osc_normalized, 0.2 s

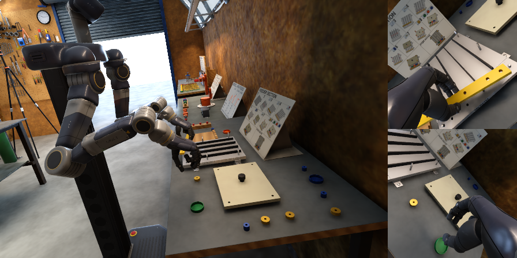R 400 -354 142, 1 0 -100, 94 34 1, 27, tips 15 25 124, 24 68 125, 6 68 125, -10 41 66, -21 39 59. L 394 27 85, 0 0 -100, -98 17 0, 16, tips 14 -30 125, 23 -61 125, 6 -61 125, -11 -43 56, -22 -42 51. Base. Camera 436 -1049 519, 1 94 -33, 99 -6 -14

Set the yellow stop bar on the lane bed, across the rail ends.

[0.001, 0.000, -0.001, 0.000, 0.000, 0.000, 0.42, 0.000, 0.000, 0.000, 0.000, 0.000, 0.000, 0.000, 0.000, 0.000, 0.000, 0.000, 0.000, 0.000, 0.000, 0.000, -0.038, -0.119, -0.066, 0.002, 0.000, 0.135, 0.96, 0.000, 0.000, 0.000, 0.000, 0.000, 0.000, 0.000, 0.000, 0.000, 0.000, 0.000, 0.000, 0.000, 0.000, 0.000, 0.000, 0.000, 0.000]
